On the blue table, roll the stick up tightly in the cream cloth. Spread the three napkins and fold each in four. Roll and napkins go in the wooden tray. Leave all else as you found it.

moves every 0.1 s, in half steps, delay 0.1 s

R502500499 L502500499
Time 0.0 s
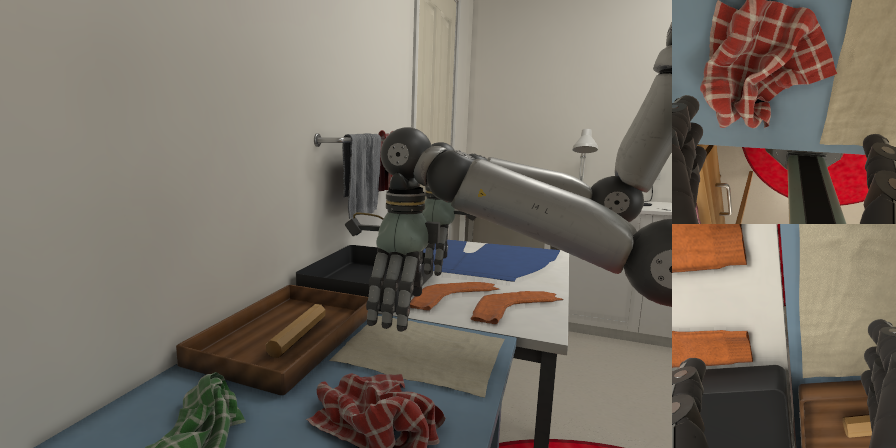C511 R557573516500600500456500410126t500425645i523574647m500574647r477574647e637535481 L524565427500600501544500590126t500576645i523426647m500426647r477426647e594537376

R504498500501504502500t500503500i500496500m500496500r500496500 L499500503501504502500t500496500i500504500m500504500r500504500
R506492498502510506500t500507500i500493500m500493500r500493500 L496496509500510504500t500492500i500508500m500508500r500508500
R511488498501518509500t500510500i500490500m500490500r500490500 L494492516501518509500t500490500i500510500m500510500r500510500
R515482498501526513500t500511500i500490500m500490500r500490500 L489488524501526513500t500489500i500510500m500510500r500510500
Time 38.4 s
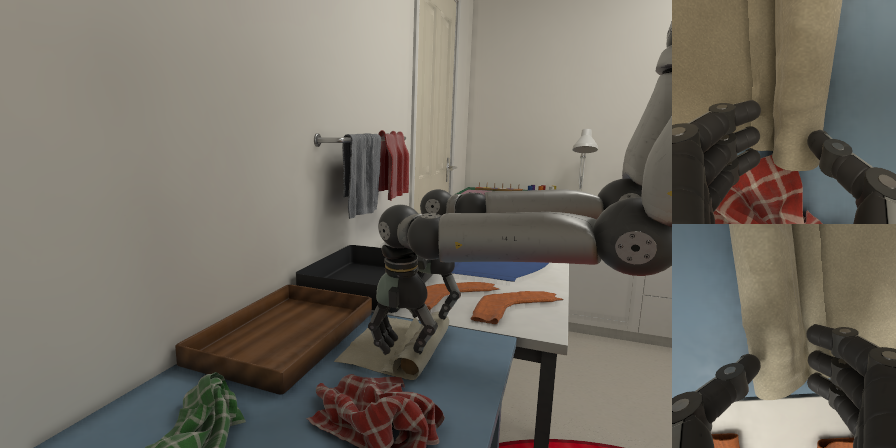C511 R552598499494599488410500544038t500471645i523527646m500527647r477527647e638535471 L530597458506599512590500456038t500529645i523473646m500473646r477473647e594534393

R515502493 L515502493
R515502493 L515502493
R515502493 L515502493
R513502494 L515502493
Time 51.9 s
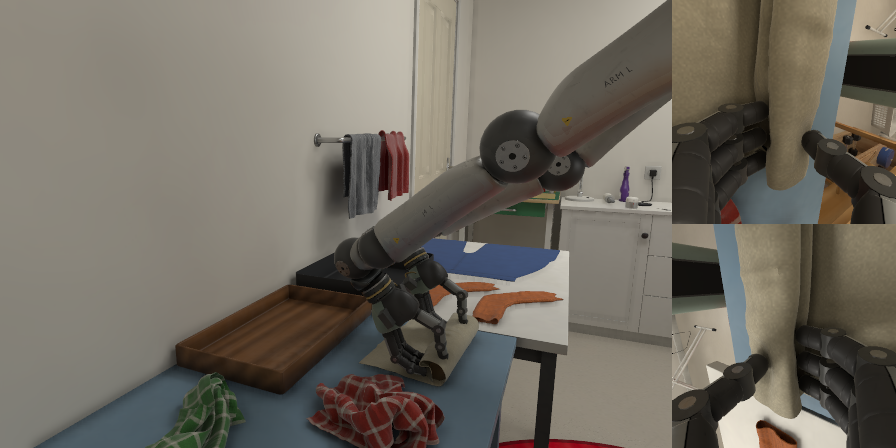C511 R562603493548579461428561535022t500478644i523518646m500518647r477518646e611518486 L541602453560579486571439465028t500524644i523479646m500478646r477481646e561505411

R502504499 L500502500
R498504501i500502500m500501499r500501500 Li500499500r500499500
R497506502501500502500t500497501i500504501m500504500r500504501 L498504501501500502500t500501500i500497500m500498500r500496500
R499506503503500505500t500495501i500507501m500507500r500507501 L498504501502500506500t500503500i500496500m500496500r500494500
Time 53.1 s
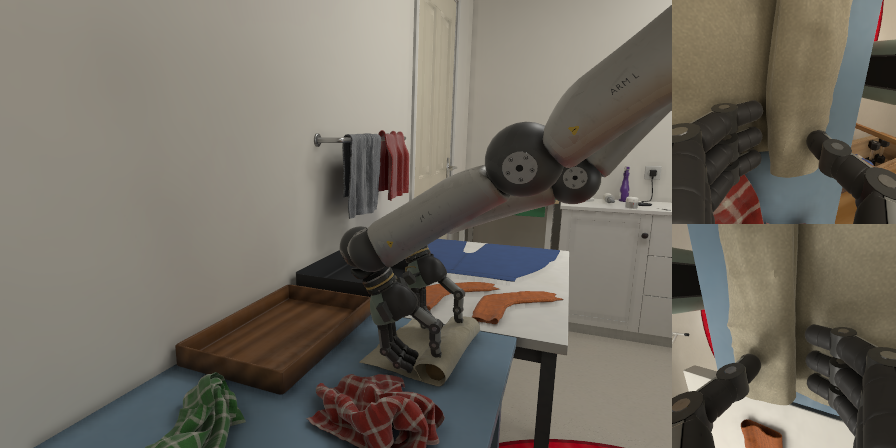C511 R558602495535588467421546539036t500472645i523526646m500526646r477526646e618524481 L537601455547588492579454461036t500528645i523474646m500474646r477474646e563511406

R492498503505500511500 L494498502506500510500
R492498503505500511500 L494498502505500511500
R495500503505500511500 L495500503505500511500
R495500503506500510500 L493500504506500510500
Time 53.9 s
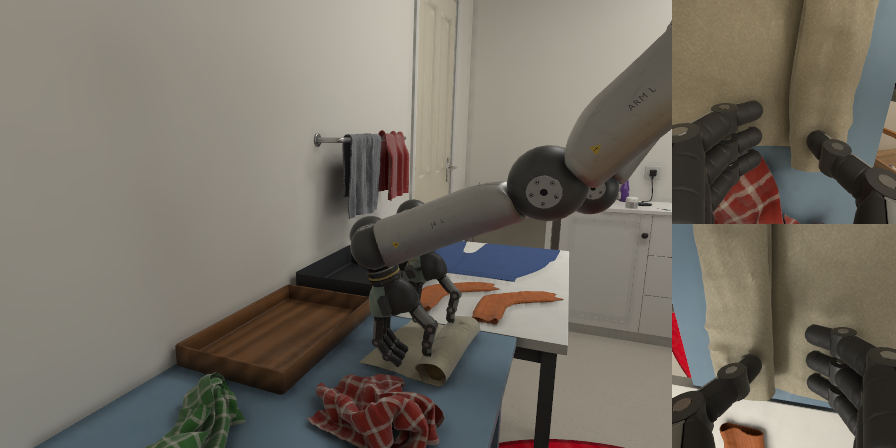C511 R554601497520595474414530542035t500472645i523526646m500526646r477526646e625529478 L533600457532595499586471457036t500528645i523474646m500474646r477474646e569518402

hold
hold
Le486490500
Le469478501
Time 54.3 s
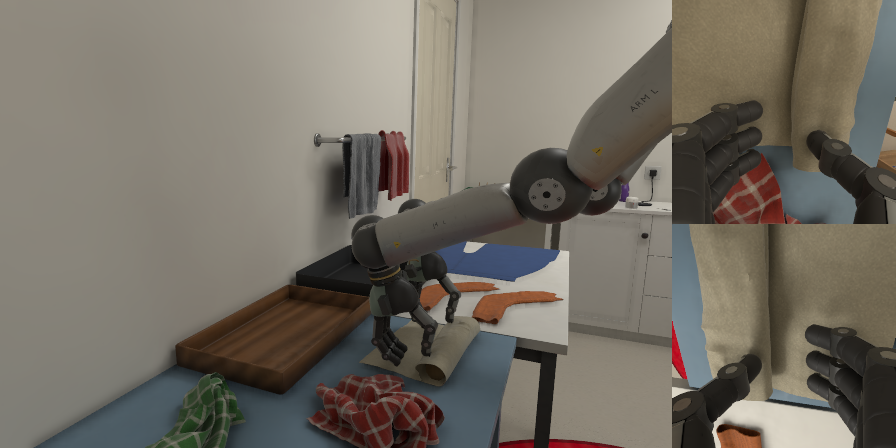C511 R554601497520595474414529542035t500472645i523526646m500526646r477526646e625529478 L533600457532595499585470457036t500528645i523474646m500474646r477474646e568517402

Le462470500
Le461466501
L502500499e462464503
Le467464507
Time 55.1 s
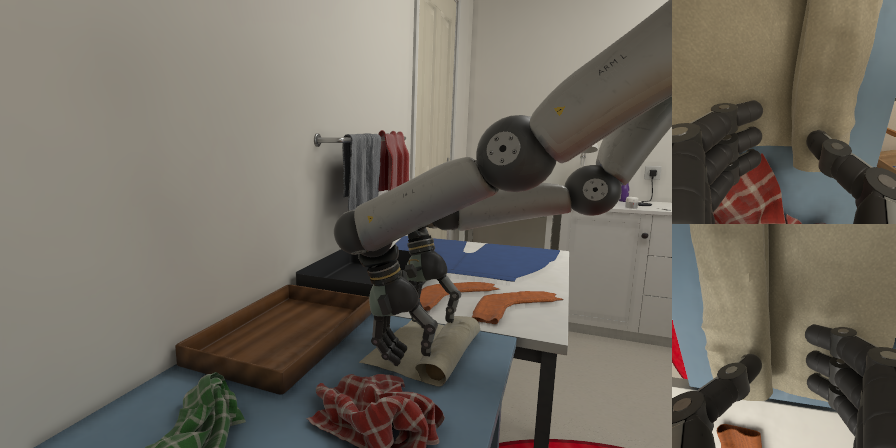C511 R554601497520595474414529542035t500472645i523526646m500526646r477526646e625529478 L533600457532595499585470457036t500528645i523474646m500474646r477474646e556505405

L502500499501498502500e486466519
Le488466522
hold
Le497470528
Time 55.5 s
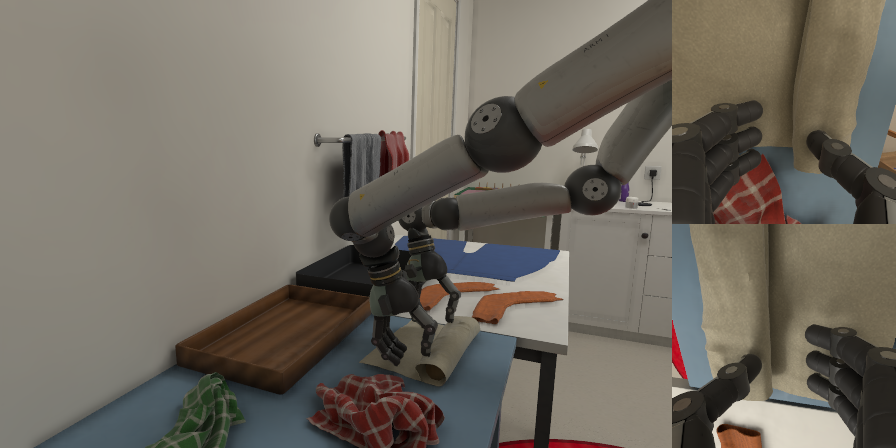C511 R554601497520595474414529542035t500472645i523526646m500526646r477526646e625529478 L533600457532595500586471458036t500528645i523474646m500474646r477474646e554500408

L503500498
Le501474528
L505500497
hold
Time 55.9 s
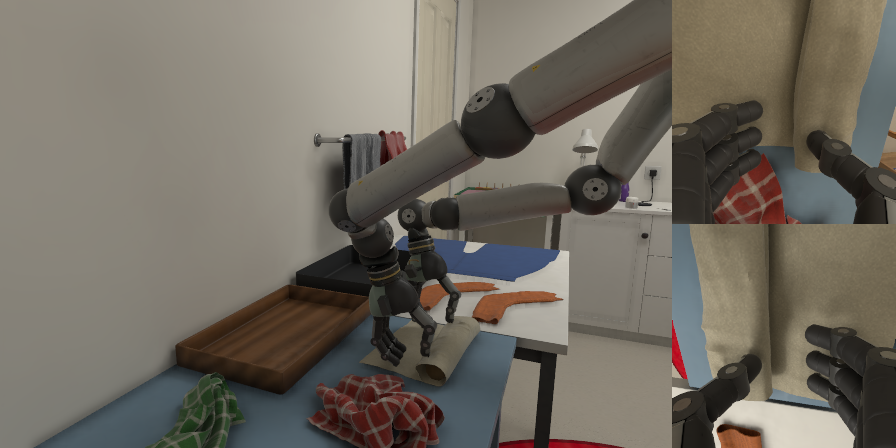C511 R554601497520595474414530542035t500472645i523526646m500526646r477526646e625529478 L532600457532595500586471458036t500528645i523474646m500474646r477474646e554496412

R503496498501500502500t500504500i500497500m500496500r500497500 L483490504504498507500t500497500i500503500m500503500r500503500
R505490497503500505500t500508500i500493500m500493500r500493500 L479482508506498510500t500493500i500507500m500507500r500507500e478514447
R506486498505500508500t500511500i500490500m500490500r500490500 L516486495503502505500t500490500i500510500m500510500r500510500e473518436
R508484497505500508500t500511500i500489500m500489500r500488500 L537490488499502503500t500489500i500511500m500511500r500512500e480518439
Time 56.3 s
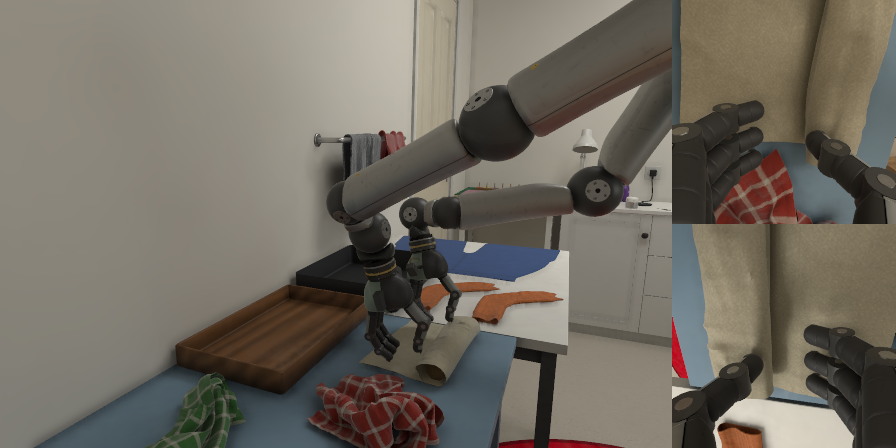C511 R554600497518595476414527543027t500476645i523522646m500522646r477522646e628531477 L530598458527596503587476458029t500525645i523478646m500478646r477478646e550499402

R508482497503500508500t500504499i500498500m500498500r500498500 L527488490502500506500t500497500i500501500m500501500r500501500
R516484495504500510500t500501500i500499500m500499500r500499500 L518484495506500510500i500501500m500500501r500501500
R527486487507500515500t500502500i500498500m500498500r500499500 L527486487509500513500t500499500i500502500m500502500r500502500
R540488481509500518500t500504499i500498500 L538486481508500516500t500496500i500505500m500505500r500505500e493520419
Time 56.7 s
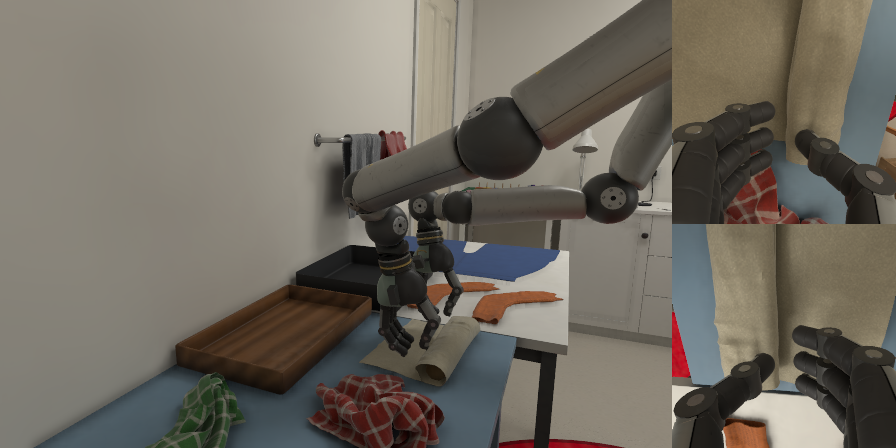C511 R557596496510597480412518543016t500483645i523516646m500516647r477517647e637535473 L536595456522597505588482457019t500519645i523483647m500483647r477483647e548505386

R549494476509500518500t500514494i500493497m500492497r500492497 L544490479509502518500e490508428
R551500477508500516500t500502500i500498500m500498500r500498500 L545498481508502516500t500496500e492502439
R544506479506500513500t500501500i500499500m500499500r500499500 L543508482506500513500t500491496i500505498m500505498r500505498e497502450
R535512485504500510500t500507497i500496499m500496499r500496499 L535512485506500510500t500500501i500501500m500501500r500501500e502506463
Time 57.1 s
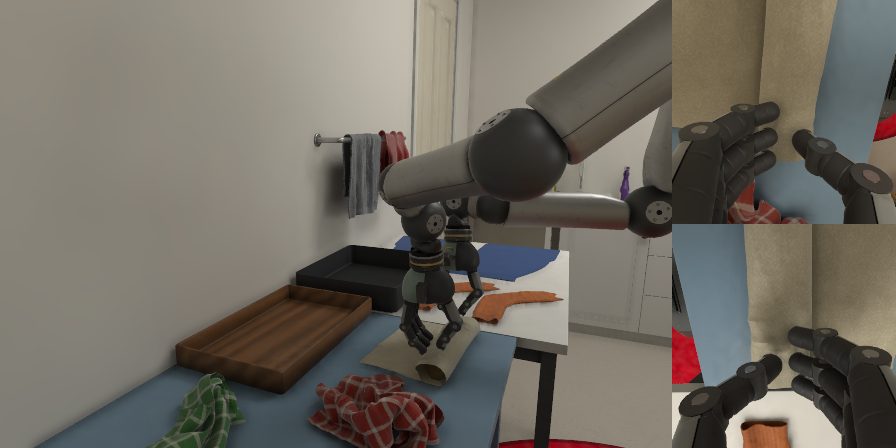C511 R567594491497599486410504544003t500490643i523512645m500511646r477512645e654539466 L545594451509599510589496456010t500515645i523488647m500488647r477488646e547507372

R524516489t500497502i500500501m500500501r500500501 L524514489t500498500i500501500m500501500r500501500
R515518493501500502500t500503499i500498499m500498499r500498499 L515516493t500494498i500503499m500503499r500503499
R507520496t500494503i500502501m500502501r500502501 L508518497t500501501i500499501m500499501r500499501
R502516499 L503516498
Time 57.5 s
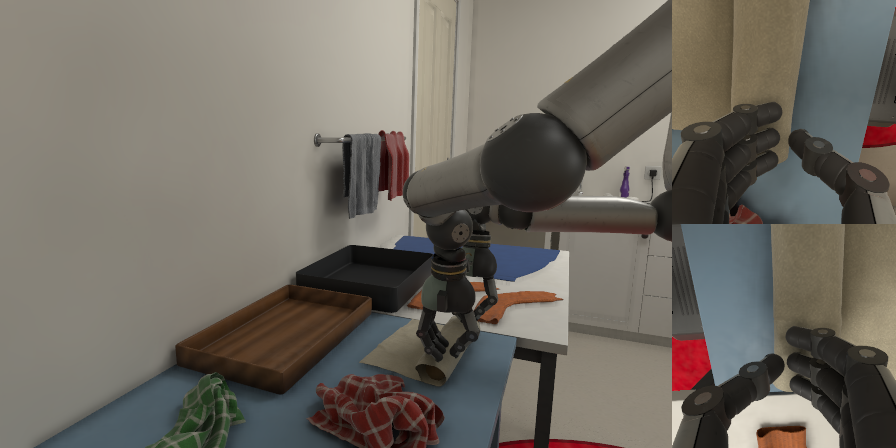C511 R571598489494599488410500544002t500490643i523511646m500510646r477511646e659539464 L549597449506599513590500456003t500511643i523490646m500490646r477490646e548509369

R502510499m500502501 L503510501
R500510500t500498501r500503503 L499504503m500498500
R493508504r500504503 L492504505r500498500
R488506508r500505503 L485502510m500497501
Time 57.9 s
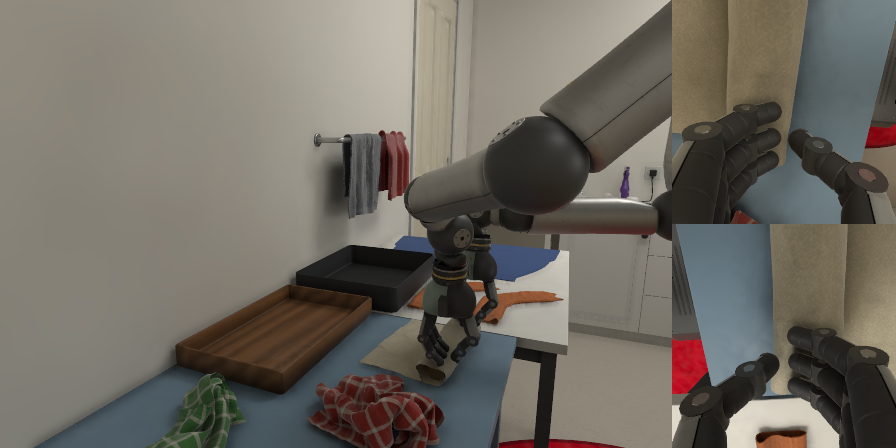C511 R570598490494599488410500544007t500487645i523512646m500511646r477508644e658539464 L549598449506599513590500456006t500513645i523489647m500490646r477490646e549509369

R484506508r500508504 L481500512r500497501
R482504509r500510505 L481500512m500496502r500497501
R484506508r500511505 L482504509m500495502r500497501
R483508506r500511505 L484506508r500497501
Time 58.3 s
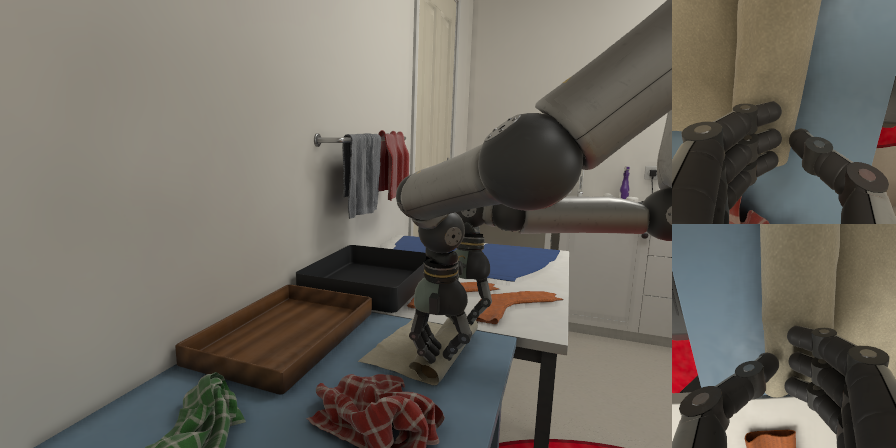C511 R567598492494599488410500544007t500487645i523512646m500512646r477508645e654539466 L545598452506599513590500456006t500514645i523489647m500489646r477488646e548508372

R483508506r500508503 L484506508
R483502506r500502500 L484506508m500496502r500501500
R484504508r500496498 L484506508r500501500
R482504509r500495498 L483506506
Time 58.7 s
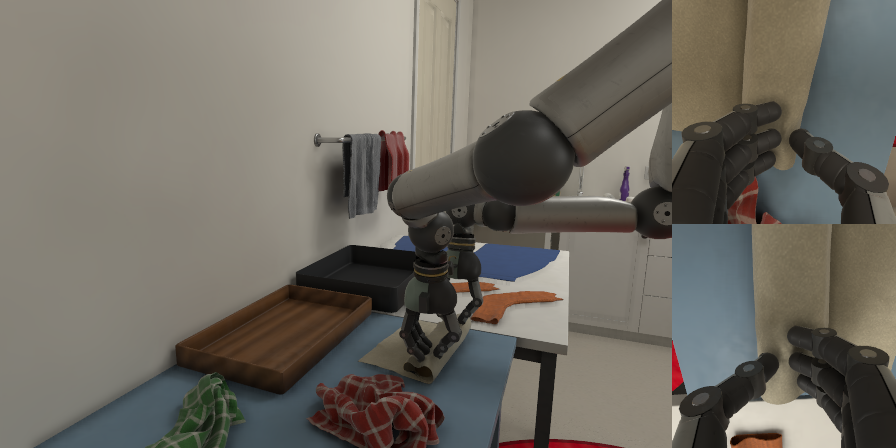C511 R563599493494599488410500544007t500486645i523512646m500512646r477517649e649538467 L541598454506599513590500456005t500514645i523489647m500491645r477487647e547507375

R483506511 L481508507m500493504
R482506509r500497499 L481506507m500494503
R482506509 L482502509
R484506508 L482504509
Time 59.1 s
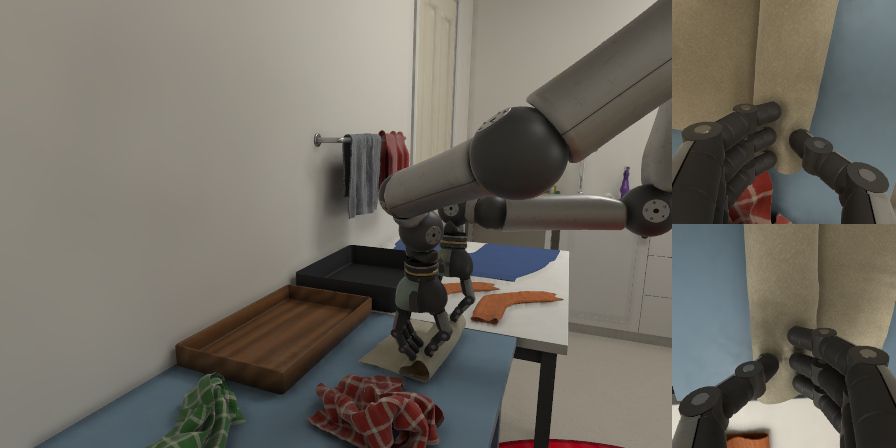C511 R559598495494599488410500544007t500487644i523512646m500512647r477513647e645537469 L537598455506599513590500455010t500513645i523489647m500485648r477488647e547506378

R484506508t500498501 L482502509m500499500
R484506508t500498501 L482500509m500503499
R484506508 L482502509m500504498
R484508508 L482504509
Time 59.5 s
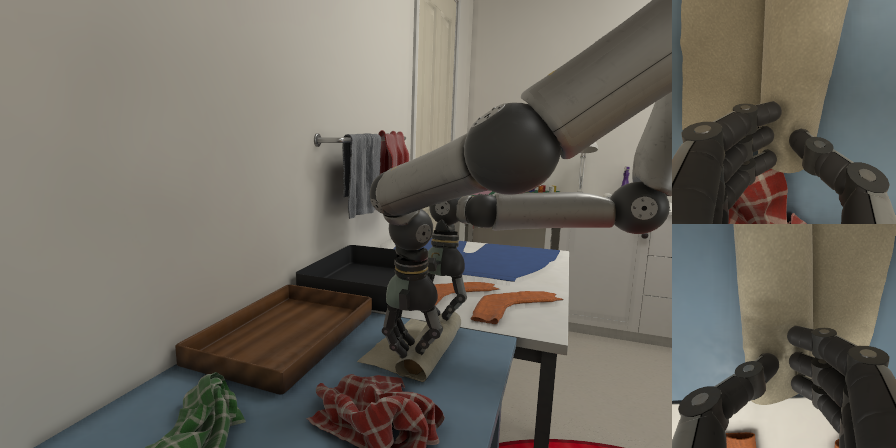C511 R555598497494599488410500544007t500487644i523512646m500512647r477512647e641536470 L533598457506599513590500455011t500514645i523489647m500485648r477488647e546505381

R484510508t500498501 L482506509
R484508508 L483508506
R484506505t500497502 L484510505
R483504506 L484510505
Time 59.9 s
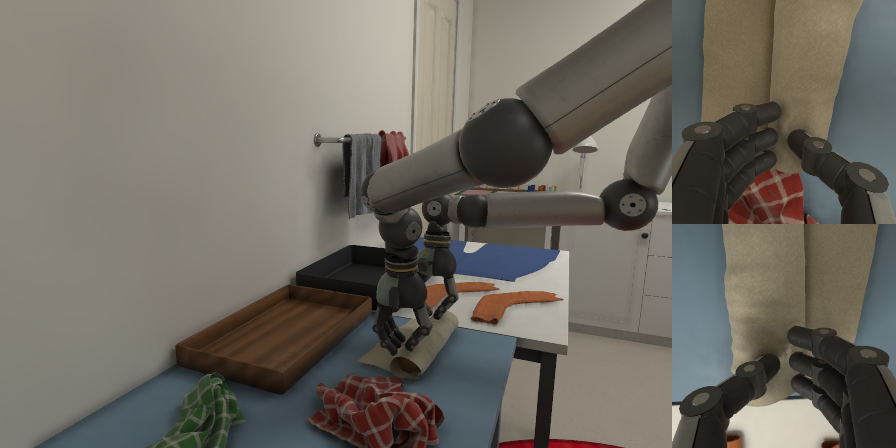C511 R551599499494599487410501544007t500487645i523512646m500512647r477512647e637535472 L529598460507599513590500456007t500512644i523489647m500488647r477488647e546503384

R484506508t500498501 L483512504t500503502
R485506507 L485512502
Lt500504502
Lt500505502
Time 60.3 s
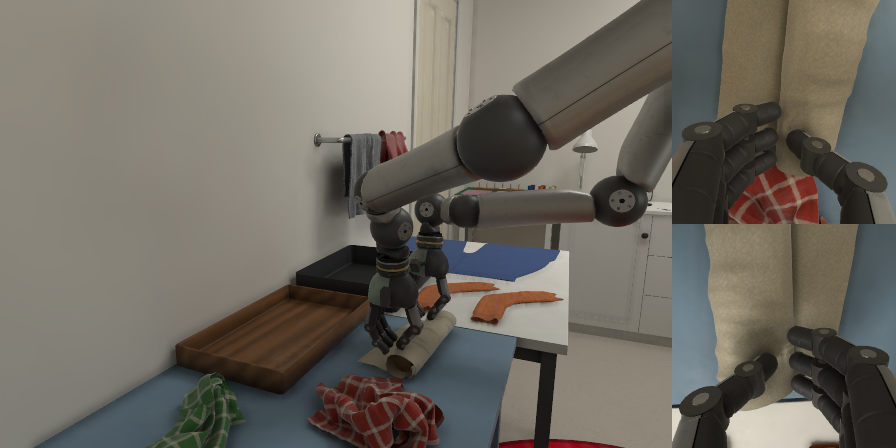C511 R547600501494599487410500544009t500485646i523512646m500512647r477512647e634533473 L525599461506599513590500456006t500512644i523489647m500488647r477488647e546503387

Rt500500499 L502502499
Rt500501499 Lt500503501
R503500501
hold
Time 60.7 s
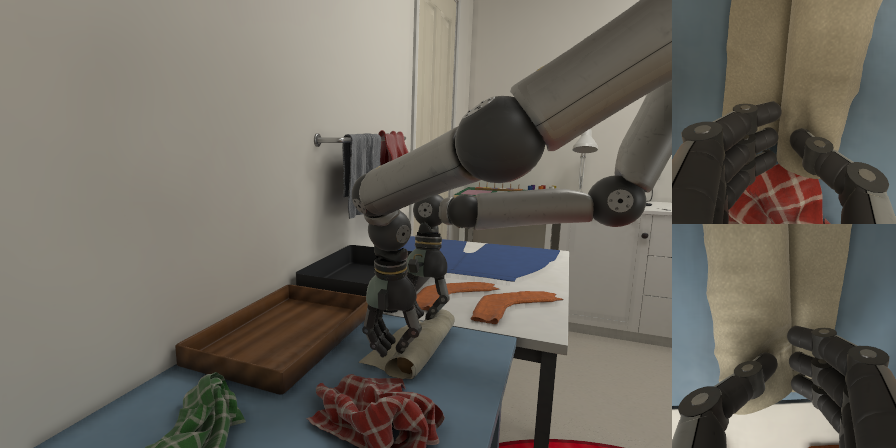C511 R547600501494599488410500544008t500486645i523512646m500512647r477512647e634533473 L525599461506599513590500456009t500515646i523489647m500488647r477488647e546503387

Lt500501500
R501502502 L503502501
R501502502 L503502501
L503502501
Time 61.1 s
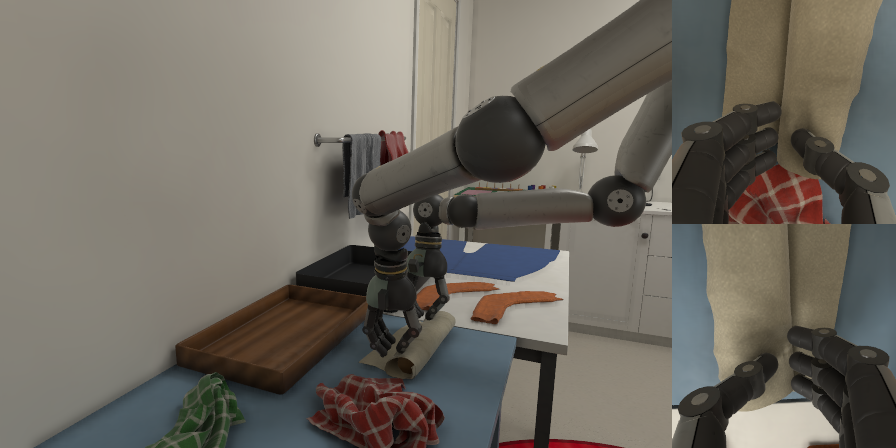C511 R547600501494599488410500544008t500486645i523512646m500512647r477512647e634533473 L525599461506599513590500456010t500515645i523489647m500488647r477488647e547503388

hold
Lt500500499
hold
R504498500 L503498498
R508492497 L508492497t500499500
R511492495 L511492495
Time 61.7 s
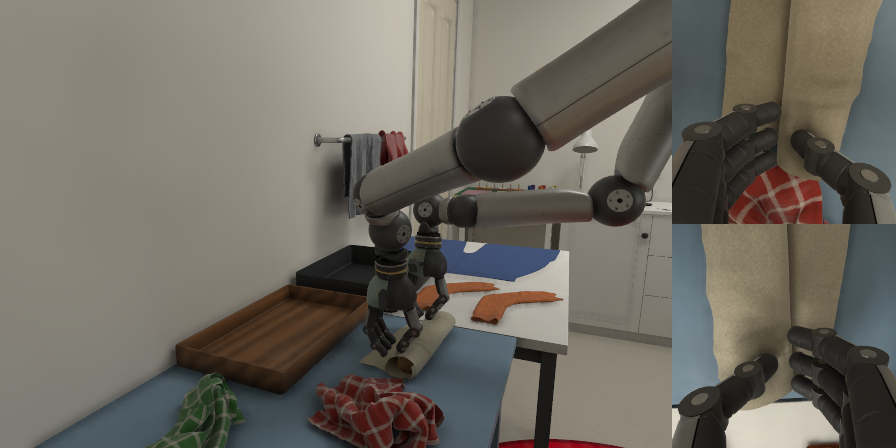C511 R548600501494599488410500544008t500486645i523512646m500512647r477512647e634534473 L526599461506599513590500456009t500515645i523489647m500488647r477488647e546503387

R511496495 L512496492
R510504496 L508502495
R505508497 L506508498
R511506495 L511508495
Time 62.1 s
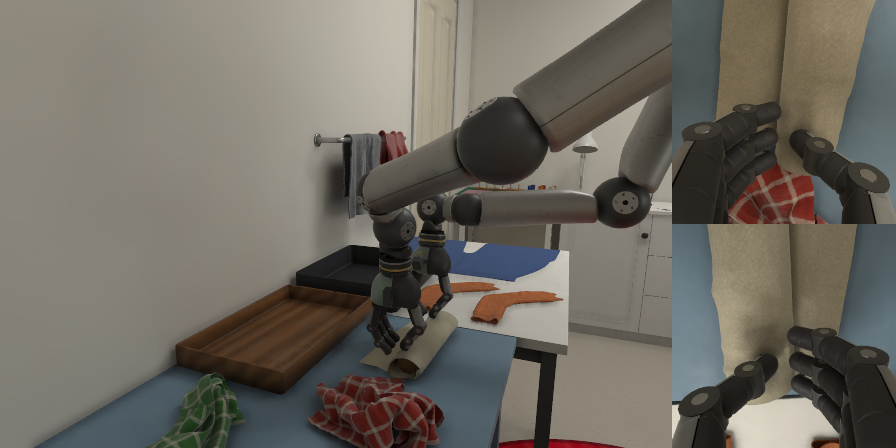C511 R549599500494599488410500544008t500486645i523512646m500512647r477512647e636534472 L527598460506599513590500456008t500513645i523489647m500488647r477488647e546503385

R518502491 L520502490
R524500489 L525500487
R524498489t500499501 L523500488t500502501
R523500488 L524500489
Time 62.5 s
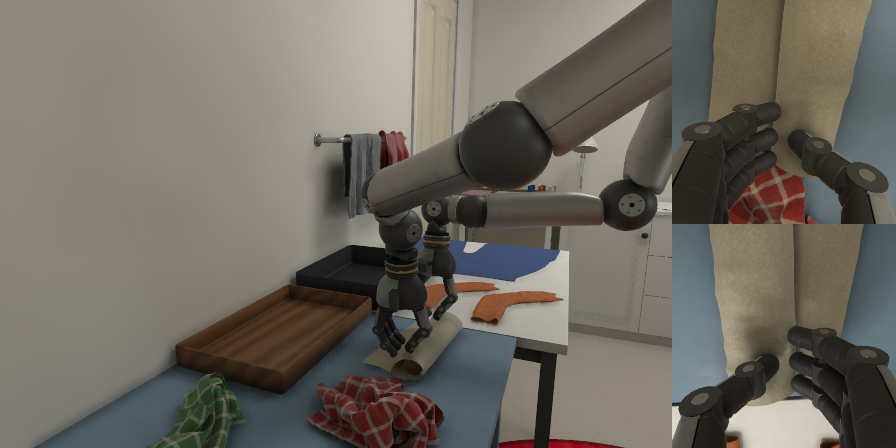C511 R553599499494599488410500544007t500487644i523512646m500512647r477512647e640536471 L531598458506599513590500456007t500512644i523489647m500488647r477488647e547505381

R521502489 L524502489
R522504490 L521504489t500503502
R524506489 L521506489
R524506489t500498501 L524506489
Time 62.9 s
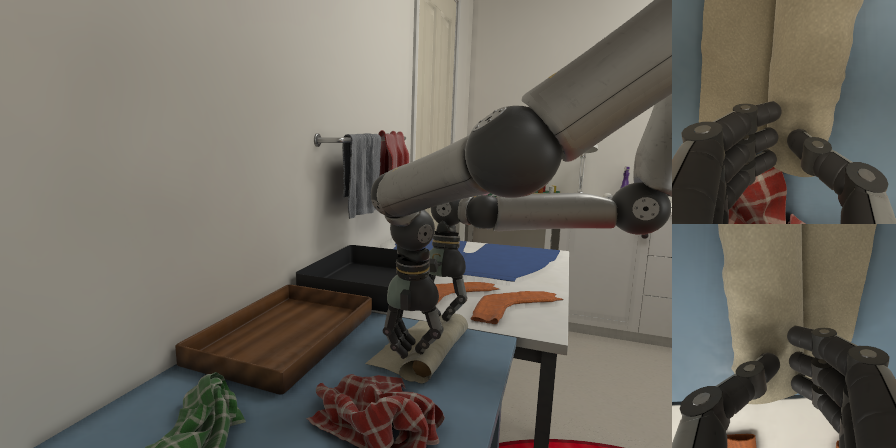C511 R557599496494599488410500544006t500488645i523512646m500512647r477512647e645537469 L535598456506599513590500456006t500512644i523489647m500488647r477488647e547506378

R524504489 L526506488t500504502
R522500490t500498501 L523504488
R522500490 L523502488t500504501
R522500490t500498500 L524502489
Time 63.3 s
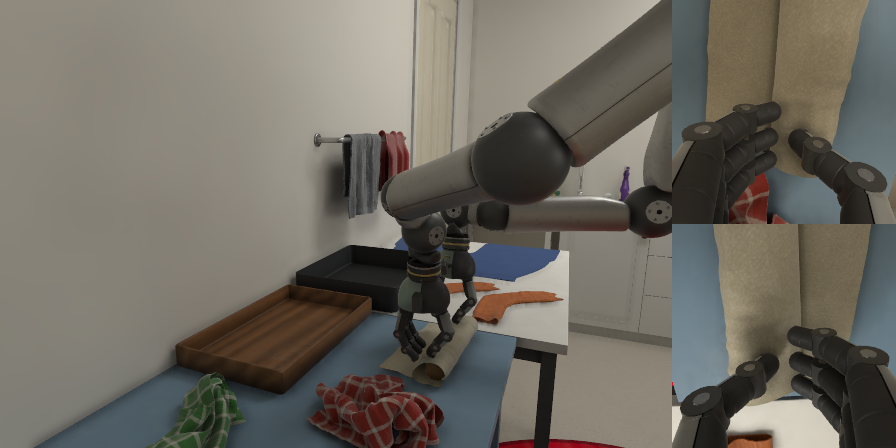C511 R562599494494599488410500544007t500487645i523512646m500512647r477512647e650538467 L540598454506599513590500456008t500513645i523489647m500488647r477488647e548508374

R522500490 L524502489
R521500489 L523502488
R523502488 L521502489
R524504489 L522502490t500502500
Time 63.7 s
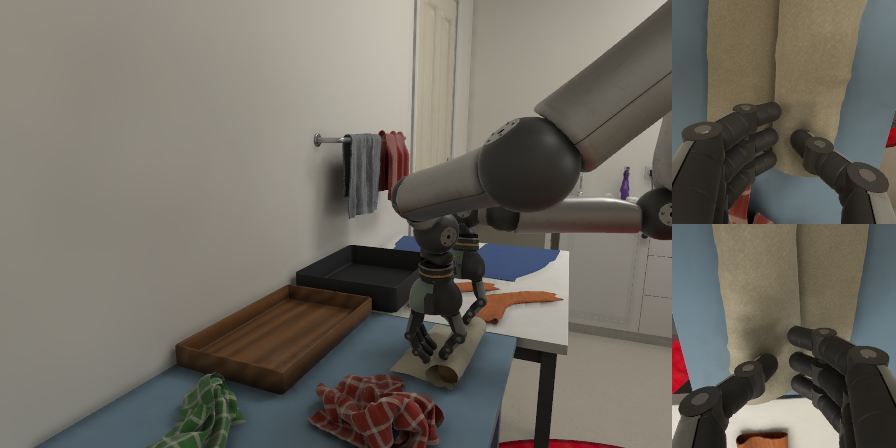C511 R567599492494599488410500544008t500486645i523512646m500512647r477512647e655539465 L545598452506599513590500456009t500515645i523489647m500488647r477488647e549510371

R522504490 L524504489
R522504490 L524506489
R522506490 L521506489t500501500
R515506493 L515506493
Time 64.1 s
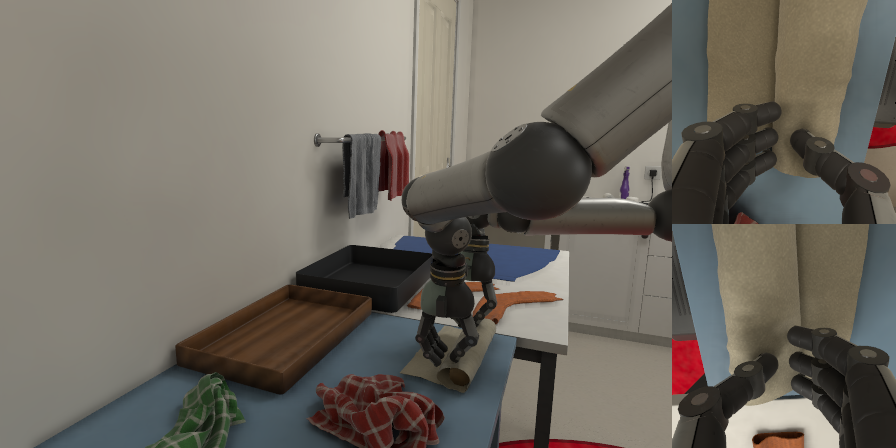C511 R571599489494599488410500544008t500486645i523512646m500512647r477512647e659539463 L550599449506599513590500456009t500514645i523489647m500488647r477488647e550511368

R507504496
hold
hold
hold
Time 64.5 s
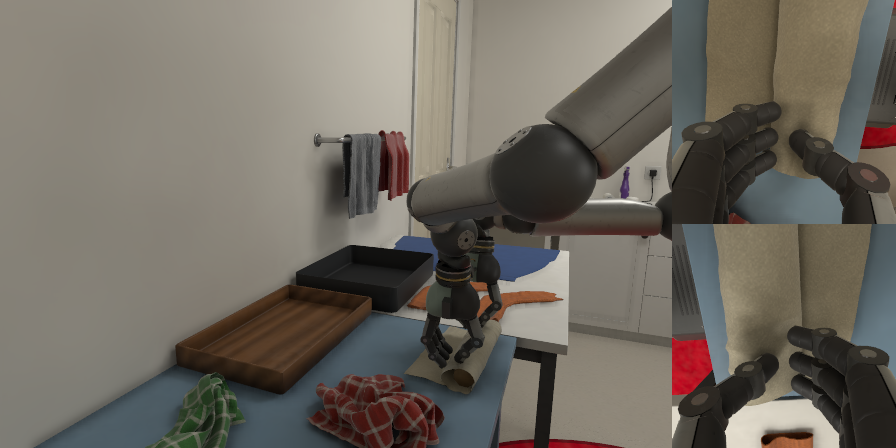C511 R572600489494599488410500544007t500487644i523512646m500512647r477512647e660539463 L551599449506599513590500456008t500513644i523489647m500488647r477488647e550511368

Lt500503502
Rt500498501
hold
R498500501499500498500 L500500500499500498500
R493492504497500495500 L495494503497500495500
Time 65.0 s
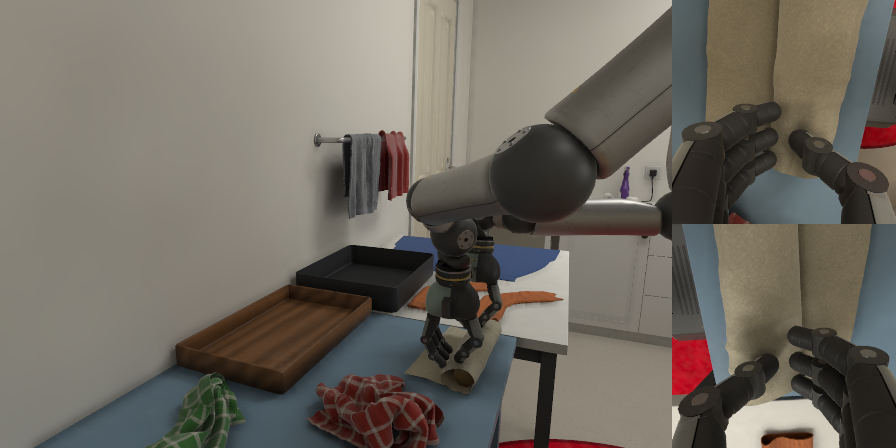C511 R572599489495599487410501544008t500486645i523512646m500512647r477512647e659539463 L551598449507599512590499456008t500514645i523489647m500488647r477488647e550511368

R480490510496500490500 L480492510495500492500
R464494518494500487500t500501500 L465494520494500487500t500501500e478470552
R459506521493500485500 L454504525493500485500t500499499e476458570
R462516519492500484500 L446516527492500484500t500498499e487462587
